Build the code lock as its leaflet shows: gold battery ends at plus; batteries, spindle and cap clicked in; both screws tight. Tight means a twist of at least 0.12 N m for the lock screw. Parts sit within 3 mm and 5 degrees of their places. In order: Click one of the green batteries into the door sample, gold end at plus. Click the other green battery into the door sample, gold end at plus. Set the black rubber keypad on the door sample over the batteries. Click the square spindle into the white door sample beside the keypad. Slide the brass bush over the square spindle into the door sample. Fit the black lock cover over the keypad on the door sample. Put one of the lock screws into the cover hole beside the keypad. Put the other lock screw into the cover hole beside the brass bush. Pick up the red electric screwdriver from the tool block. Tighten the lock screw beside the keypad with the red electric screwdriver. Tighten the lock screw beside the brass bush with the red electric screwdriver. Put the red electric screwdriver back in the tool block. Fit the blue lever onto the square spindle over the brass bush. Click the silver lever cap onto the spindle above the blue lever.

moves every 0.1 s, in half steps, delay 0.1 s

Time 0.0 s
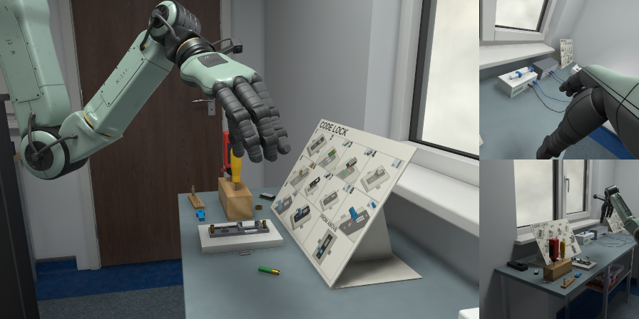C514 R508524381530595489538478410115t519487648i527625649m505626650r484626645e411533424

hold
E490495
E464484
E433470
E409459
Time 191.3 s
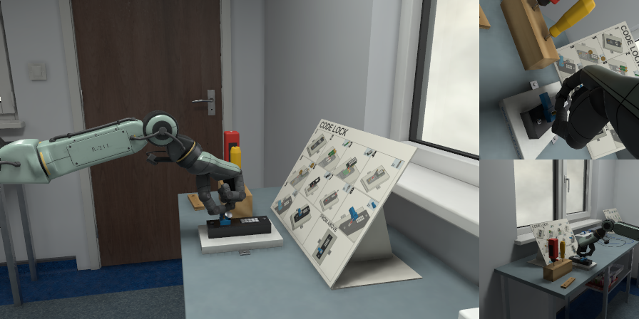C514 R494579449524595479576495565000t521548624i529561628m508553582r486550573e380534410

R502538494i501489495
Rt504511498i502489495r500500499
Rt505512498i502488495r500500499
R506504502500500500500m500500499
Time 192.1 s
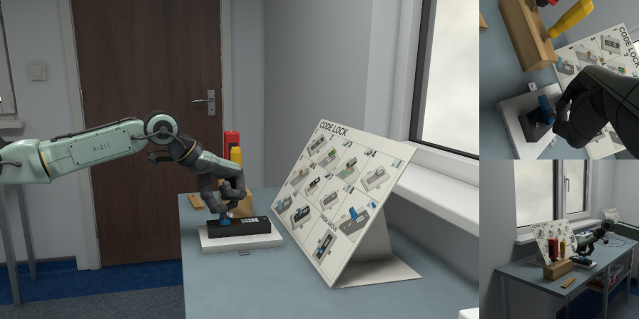C514 R495578450525594479576494565000t520548626i526560629m508553580r486550571e380534410

R501512496t505514494m500501497r500501498
Rt504509496i502492495m500500497r500501497
Rt503504499i501496498m500500497r500501497
R500514497t502499501i500501500m500501497r500501497
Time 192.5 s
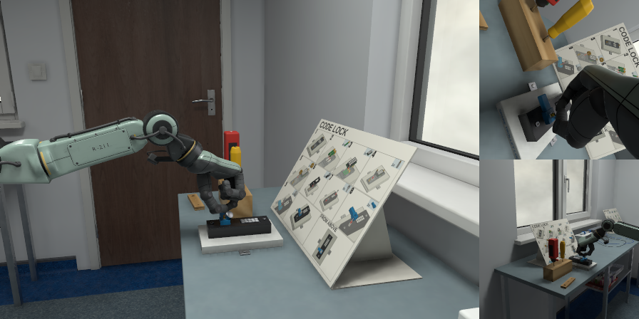C514 R495578450525594479576494565000t520548626i526560629m509554577r486551569e380534410

R498532493498500506500t503500500i501500500m500501499r500501499
R497550488497500508500t503508496i502493495m500499503r500499502
R496550485497500508500t505515493i504484490
R497546488t505516495i502483491m500499502
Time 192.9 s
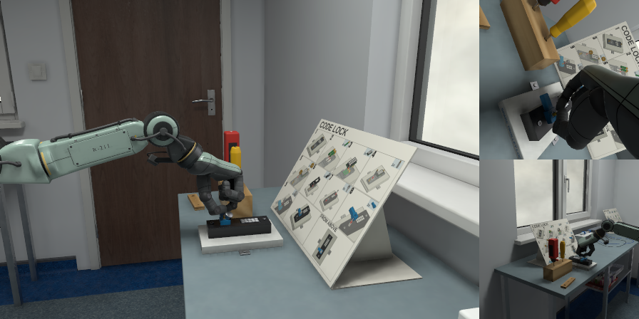C514 R494580450524595479576495565000t520548622i528562627m509554575r486552567e380534410

Rm500501499
Rr500501499
R503544490t507517496i504482491
R503546490m500500499
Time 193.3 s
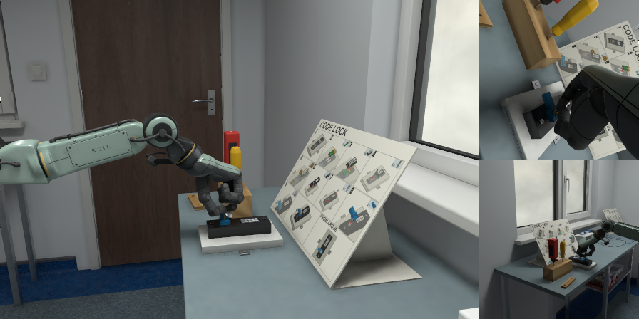C514 R494580449524595478576496565000t518549621i526562626m509554577r486551568e380534410

R504544491
R503546490i503484493
Ri503484492
Rt507518494
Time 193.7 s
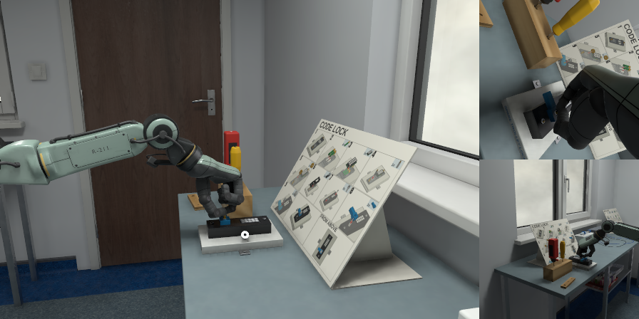C514 R494581449524595479576496565000t518548623i526560626m509554576r486552568e380534410

Ri503484492
R507504500500500500500
hold
R508510499500500500500t507517491i504485489
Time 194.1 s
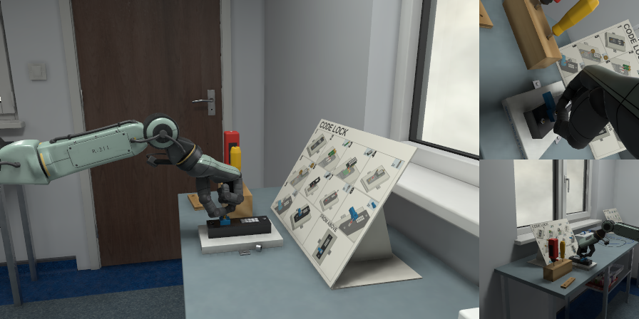C514 R493580450523595479576496565000t518549625i526559628m509554576r486552568e380534410

hold
Rt506514492i504487490
R499514494t506512494i504489492m500500501
R497530490496500502500t505509496i502490494m500500502r500499501
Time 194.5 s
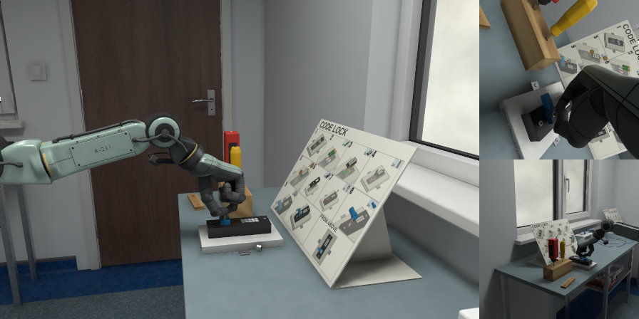C514 R495580450523595480576496565000t518549626i526559628m509554576r486552568e381534410

R493544485t505507498i502492496m500499503r500499502
R492546487t504504500i501495498m500499503r500499503
Rt505501502i501497501m500499504r500499504
R494546488496500505500t504500503i500497502m500499504r500499504
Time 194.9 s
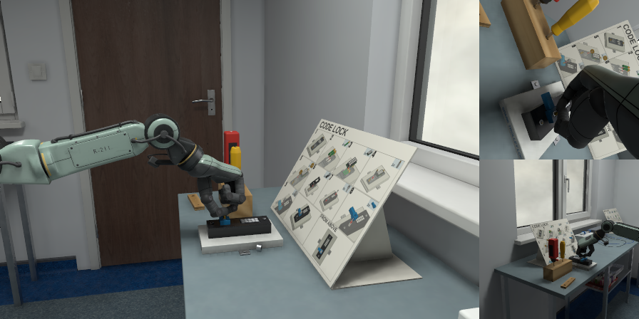C514 R495581450524595479576495565000t518550624i526561627m509553579r486551570e381534410

Rm499500504r500499504
Rm499500503
R494542488m500500502r500499502
R494534488t504496504i499503503m500500503r500499502
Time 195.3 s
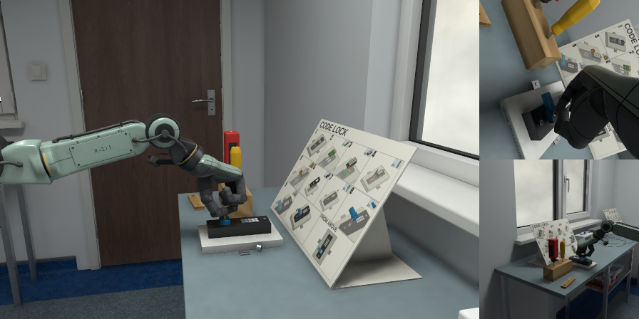C514 R495581450523595478576496565000t518549624i526561627m508552583r486549574e381534410

R494520488t503489506i498512504r500499504
R494500488t502485504i497517503m500500503r500500504
R497482488500500500500t502482506i498514501m500500503r500500503
R505480486504504498500t503483505
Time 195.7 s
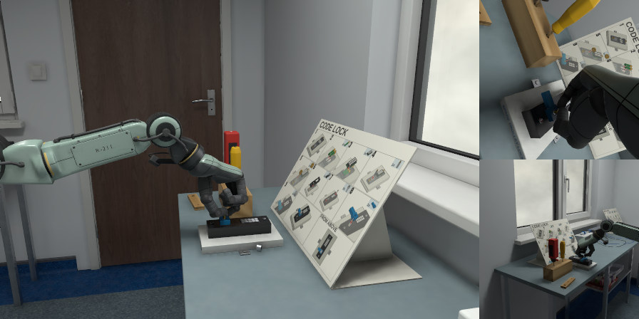C514 R494580449522595477576498565000t520546625i524571630m508552586r486548578e381534410

R519486481510508500500t503495501m500500502
R537504467516514502500t501500500
R554518453521522505500
R564528443524528511500
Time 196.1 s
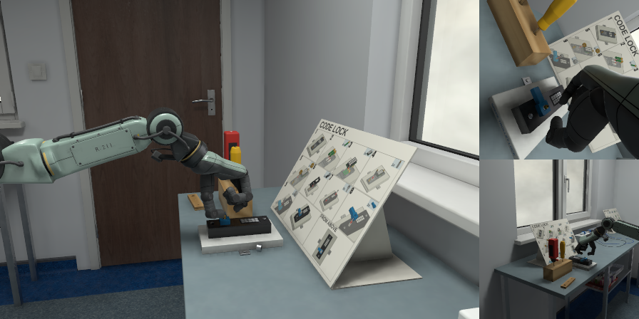C514 R498578444520596483580494560015t523532629i523579630m508552589r486548579e382534411

R567528440524528515500
R558526446518524516500
R545522459512520514500
R529516474507514510500
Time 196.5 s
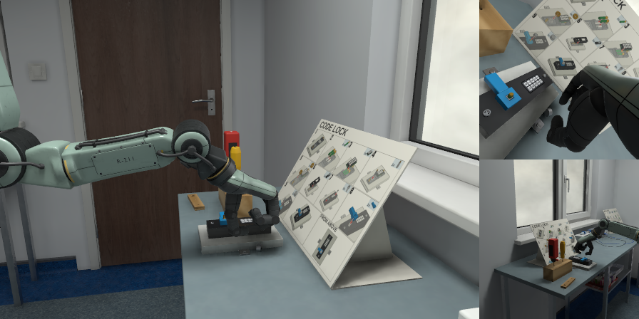C514 R511584432508600497591494542013t522533629i523579630m508552589r486548579e396533411

R516508485504508505500
R505504494
hold
hold
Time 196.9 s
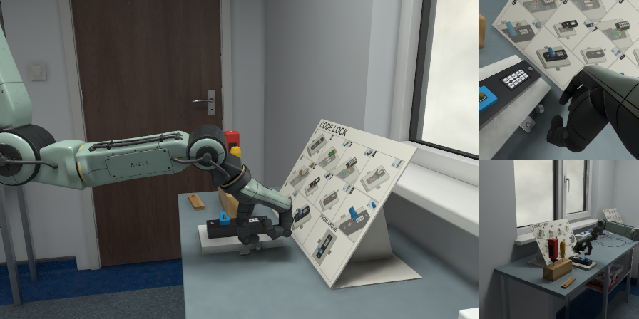C514 R515587428502600501594498535013t522533629i523579630m508552589r486548579e401532410

hold
R500496503
R498490506
R497488508
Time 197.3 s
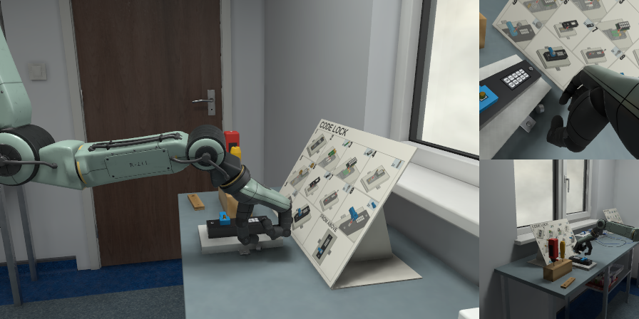C514 R515586428502600501594497535013t522533629i523579630m508552589r486548579e401532410

R497490508
hold
hold
hold
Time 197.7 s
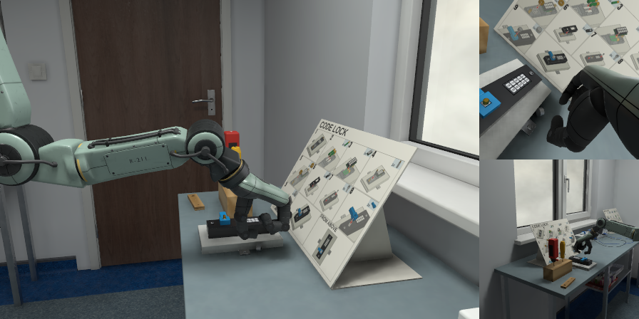C514 R515584430503600501594497535013t522533629i523579630m508552589r486548579e401532411

Rt500500501i499501503
Rt501492510i498510512
Rt501480519i496527519
Rt499464518i497537515
Rt499467509i499532505
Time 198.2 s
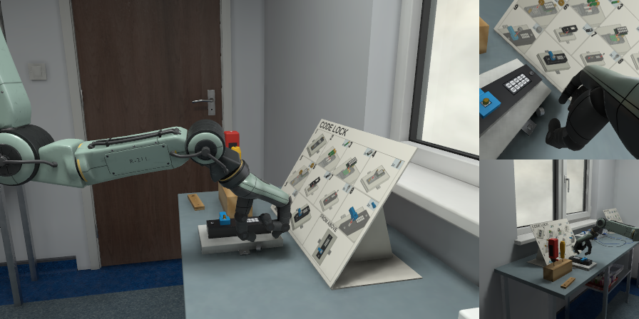C514 R515584430503600501594497535028t523525639i520592644m508552589r486548579e401532411

Rt498476500i501515499
Rt498488498i501506498
Rt498493499
Ri500506498
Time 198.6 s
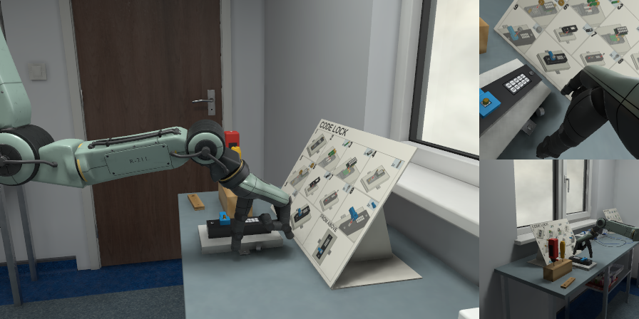C514 R515584430503600501594497535076t521490648i520619650m508552589r486548579e401532411

hold
hold
hold
hold
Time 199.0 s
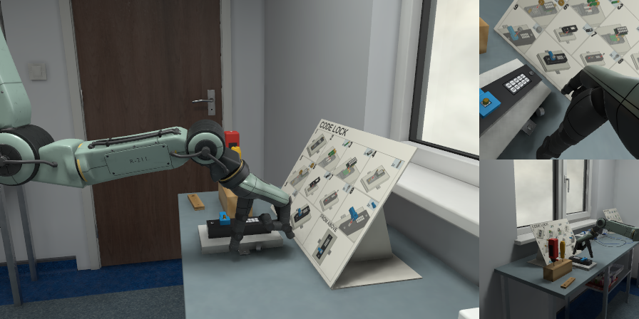C514 R515584430503600501594497535080t520487648i520621650m508552589r486548579e401532411

hold
hold
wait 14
R499498502502504501500t500508501i500497500
R498496506503510502500t500512501i500493500
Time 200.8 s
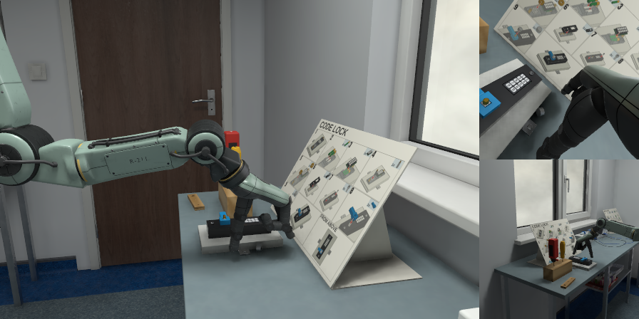C514 R515584430502600501594497535081t520487647i520621650m508552589r486548579e401532411

R494496511506516502500t500514501i500491500
R494496515508522503500t500512500i500493499
R494498515509524504500t500511500i500493499
R495502514509522504500t500511500i500492500
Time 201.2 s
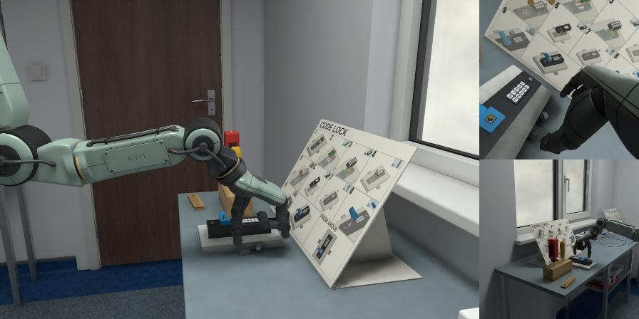C514 R514583433501600506598498521058t520504649i520610650m508552589r486548579e399532411

R496504509506514505500t500511500i500490500
R497504508503508502500t500511500i500489500
R499502504502504501500t500510500i500489500
Rt500509500i500489500
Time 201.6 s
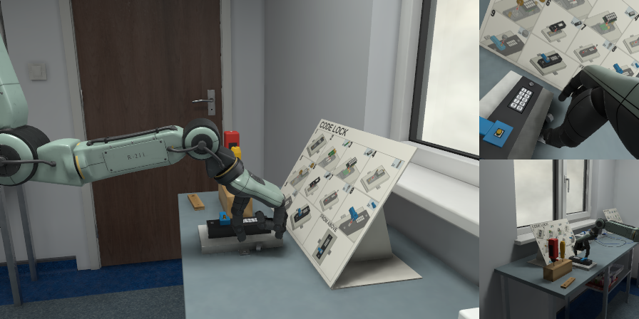C514 R513584435499599510599500511039t520517649i520598650m508552589r486548579e398532412

Rt500509500i500489500
Rt500509500i500489500
Rt500509500i501489500
Rt500509500i500493500
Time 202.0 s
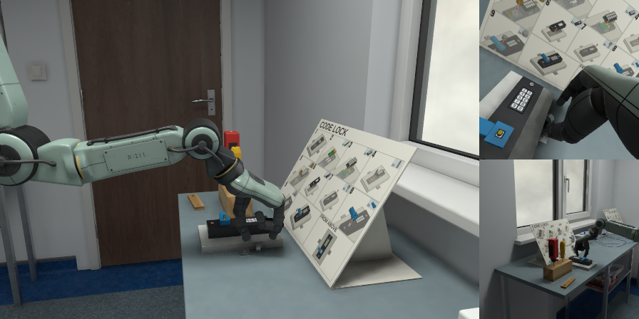C514 R513584435499599510599500511021t520528649i520584650m508552589r486548579e398532412

Rt500503500i500495500
Rt500503500i500496500
Rt500502499i501496499
Rt501514496i502486496m500500498r500500498
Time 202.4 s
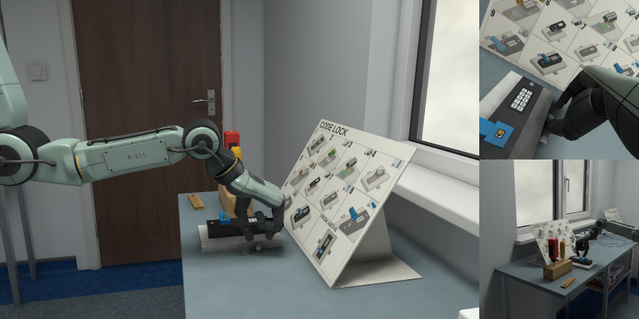C514 R513584435499599510599500511012t520534649i521577650m508552589r486548579e398532412

Rt500502500i500499500m500500501r500500501
Rt500505499i500496499m500500499r500500499
Rt501512496i502489496m500500497r500501497
Rt500493501i499508501m500500501r500500501
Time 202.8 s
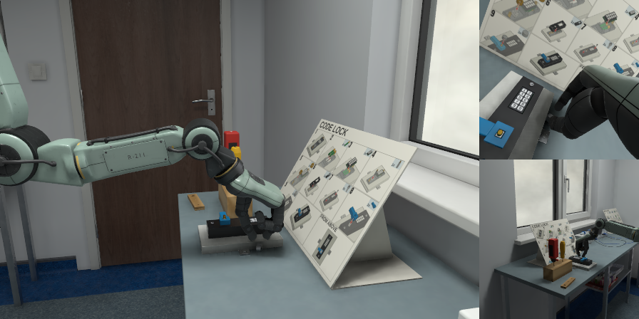C514 R513584435499599510599500511002t520540647i522571649m508552589r486548579e398532412

Rr500500502
hold
hold
hold
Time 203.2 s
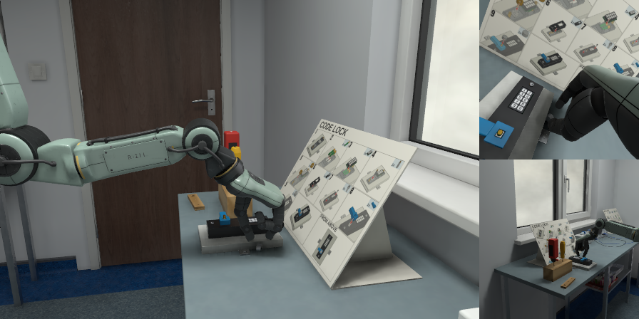C514 R513584435499599510599500511013t520534648i521579650m508552590r486549580e398532412

hold
R500508500
R500516500500498500500
R499522502
R500526503500498500500
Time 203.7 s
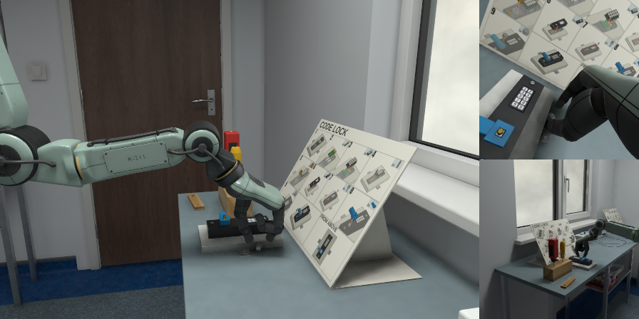C514 R513586435499599510599500512014t520533648i520579650m508552590r486549580e399532412

R500524500
R500516500
hold
hold
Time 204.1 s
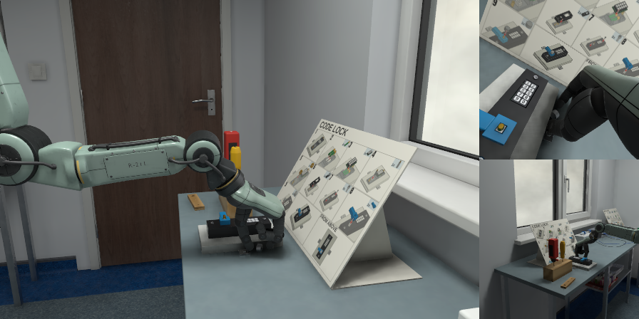C514 R513590435498599510599500513015t520532648i520579650m508552590r486549580e399532412

hold
Rt500501500i500499500
Rt500505500i500496500
hold
Ri500496500
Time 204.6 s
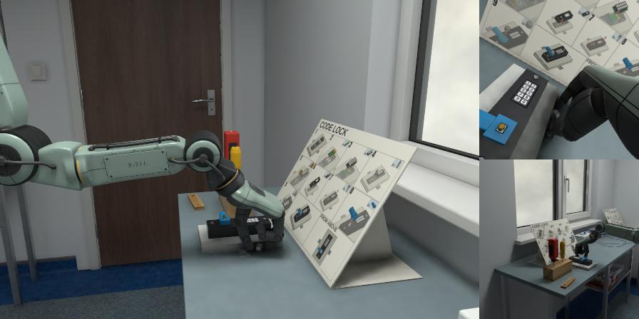C514 R513590435498599510599500513012t519533649i521577650m508552590r486549580e399532412

R500506500t500505500i501496500
Ri501496500
Rt500505500i500496500
Rt500506499i500496500
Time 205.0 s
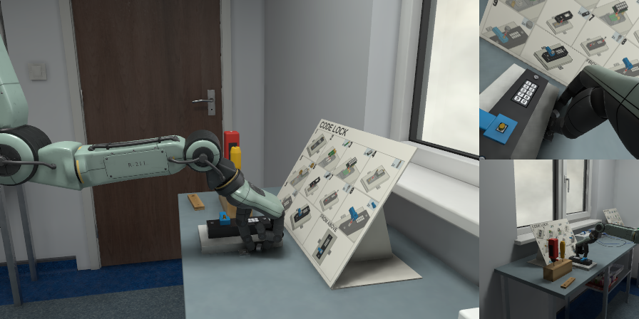C514 R513590435498599510599500513006t520537649i522572650m508552590r486549580e399532412

Rt500505500i500496500
Rt500504500i501495500
Rt500499500i500497500
Rt500503499i500497499m500500499r500500499
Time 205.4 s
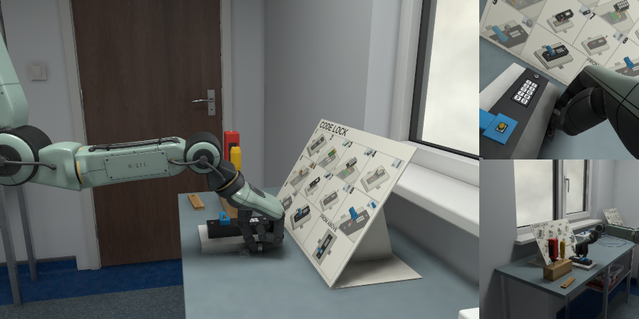C514 R513591435498599510599500513000t519541649i522569651m508552590r486549580e399532412

Rt501506498i501495498m500499496r500500496
hold
Rt501507498i501494498m500500496r500500496
Rm500500496r500500497
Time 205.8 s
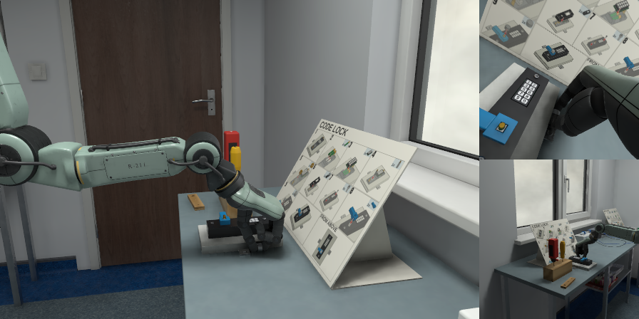C514 R513591435498599510599500513000t519542648i522568650m508551586r486549576e399532412

Rm500500496r500500497
Rm500500496r500500497
R501494496m500500496r500501497
R501490488500502500500
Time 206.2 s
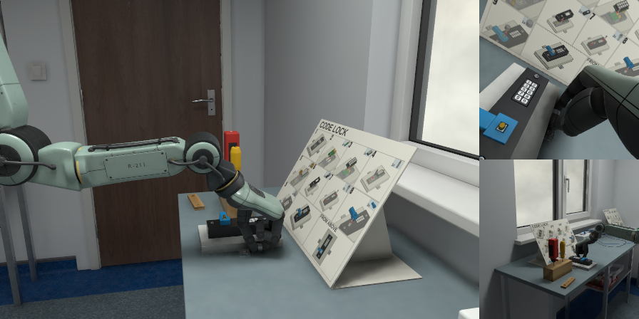C514 R513591435498599510599500513000t519542648i522568650m508552582r487549572e399532412

R500492473500506500500m500501497r500501498
R497498458500508500500
R496500445500510500500
R498500442500512500500
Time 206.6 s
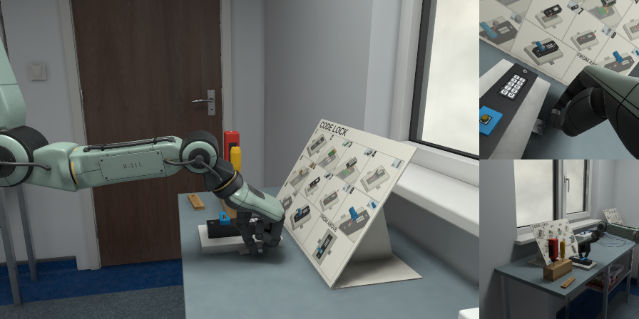C514 R512590428499599510600500508000t519542648i522568650m508553578r486550570e398533411

R500498450500510500500
R497500463500508500500
R498506479
R500510493497502500500
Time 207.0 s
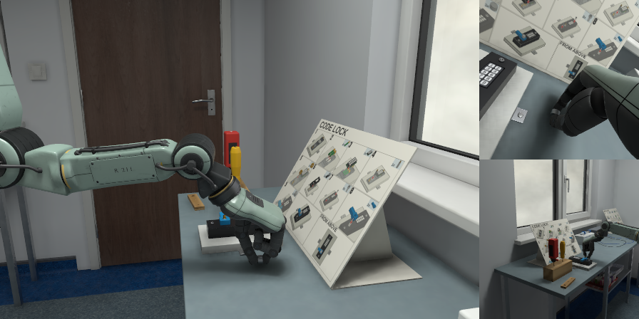C514 R512590418500599511600500501000t519542648i522568650m508553578r486550570e396533409

hold
R500502500
hold
hold
Rt501505499i500496499r500501499
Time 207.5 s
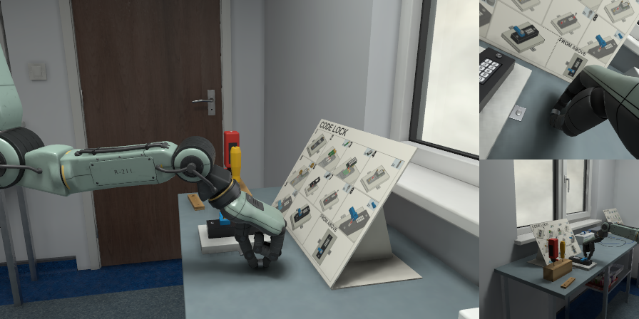C514 R512591417500600510600500501000t519542648i522568650m508553578r486550570e396533409

Rt500502500i500499500r500500499
Rt500499500i500501500r500499500
Rr500499501
Rt500499500
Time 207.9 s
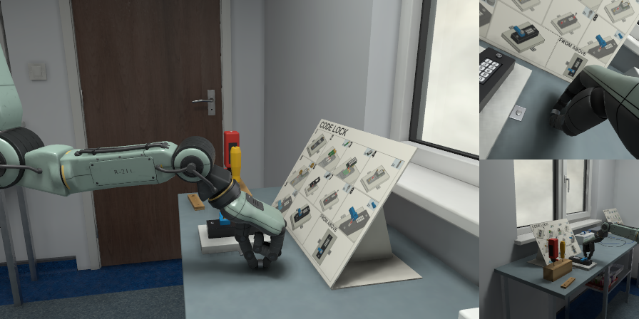C514 R512591417500600510600500501001t519541649i522569650m508553578r486550570e396533409

Rt500499500i500501500
Rt500497500i499503500
Rt500493500i499509500m500500502r500500503
Rt501491500i499511500m500499506r500499506
